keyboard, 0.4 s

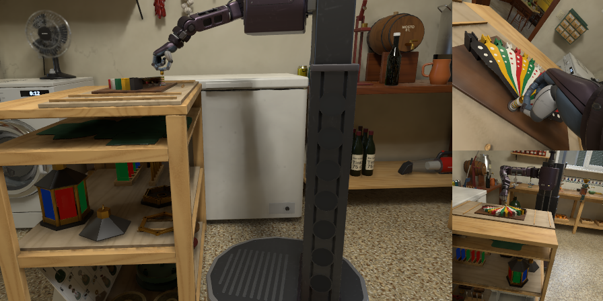R -251 40 1305, -5 99 -9, -100 -5 -2, 0, tips 14 33 90, 16 42 91, 6 37 58, -8 35 51, -18 34 46. Base. Camera 944, -1 27 96, 100 2 0

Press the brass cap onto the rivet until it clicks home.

> d1 f7 thumb 5 23 -19 index 5 -20 -20 middle 0 0 -3 ring 0 0 -1
